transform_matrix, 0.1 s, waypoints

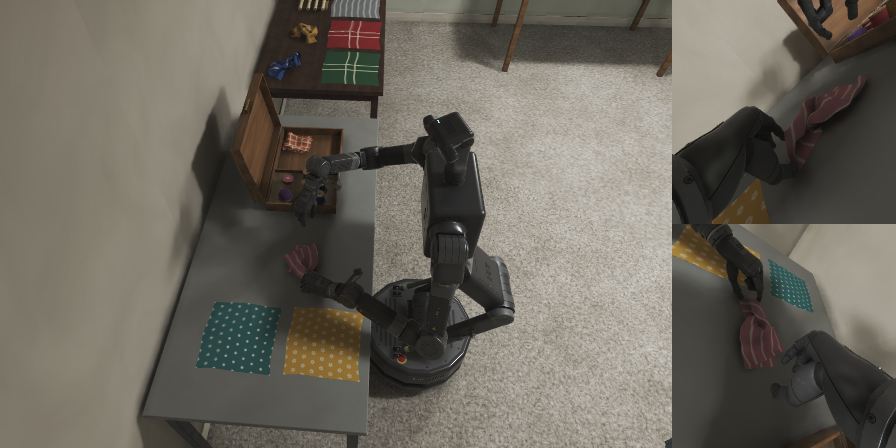R 499 -72 921, 0 0 -100, 50 87 -1, 21, tips 15 22 124, 15 72 125, 6 43 74, -10 40 66, -21 39 59. L 476 169 828, 45 -22 -87, -78 38 -50, 24, tips 16 -19 124, 15 -72 126, 7 -44 74, -10 -40 66, -21 -39 59. Base. Camera 287 1060 2336, 6 -62 -78, -100 -7 -2
right matrix: -0.867 0.498 -0.005 0.499 0.498 0.867 -0.003 -0.072 0.002 -0.005 -1.000 0.921; gripper: 0.021; thumb: 0.015 0.022 0.124; index: 0.015 0.072 0.125; middle: 0.006 0.043 0.074; ring: -0.010 0.040 0.066; little: -0.021 0.039 0.059
left matrix: -0.436 -0.781 0.447 0.476 -0.900 0.378 -0.218 0.169 0.002 -0.497 -0.868 0.828; gripper: 0.024; thumb: 0.016 -0.019 0.124; index: 0.015 -0.072 0.126; middle: 0.007 -0.044 0.074; ring: -0.010 -0.040 0.066; little: -0.021 -0.039 0.059
base: 0.000 0.000 0.000

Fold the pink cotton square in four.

right matrix: -0.884 0.468 0.004 0.504 0.468 0.884 -0.004 -0.064 -0.005 -0.002 -1.000 0.918; gripper: 0.013; thumb: 0.015 0.029 0.123; index: 0.015 0.067 0.124
left matrix: -0.441 -0.777 0.449 0.476 -0.898 0.381 -0.221 0.169 0.001 -0.500 -0.866 0.828; gripper: 0.025; thumb: 0.014 -0.019 0.124
